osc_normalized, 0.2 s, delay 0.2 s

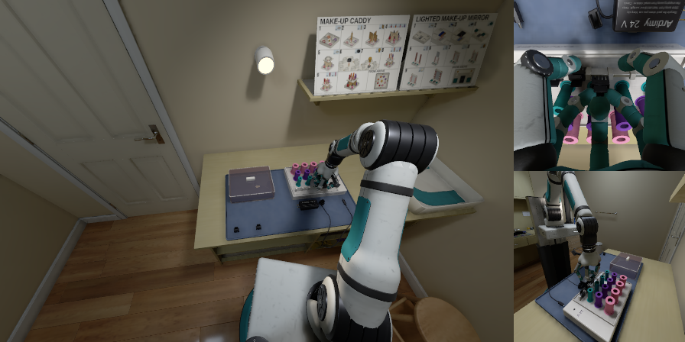R 634 -59 122, 6 2 -100, 61 79 6, 40, tips 0 -49 146, 47 -15 147, 10 10 144, 12 -17 99, -10 -6 144. Base. Camera 20 199 868, 64 10 -76, 16 -99 0

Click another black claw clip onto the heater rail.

[0.000, -0.001, -0.011, -0.005, -0.014, 0.021, 0.69, 0.000, 0.000, 0.000, 0.000, 0.000, 0.000, 0.000, 0.000, 0.000, 0.000, 0.000, 0.000, 0.000, 0.000, 0.000, 0.000, 0.000, 0.000]
